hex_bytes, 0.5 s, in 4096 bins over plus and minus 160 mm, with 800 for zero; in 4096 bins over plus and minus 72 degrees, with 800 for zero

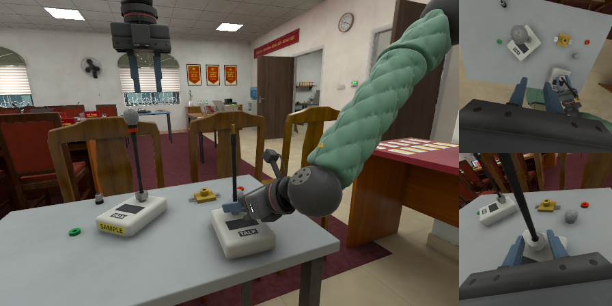R 8 249 484, -64 42 64, 70 0 71, 46. L -179 -28 505, 0 100 0, 96 0 28, 34. Camera 316, -1 25 97, 100 3 0

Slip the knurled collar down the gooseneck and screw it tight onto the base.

815801807BEA803635952802808800800800801B18
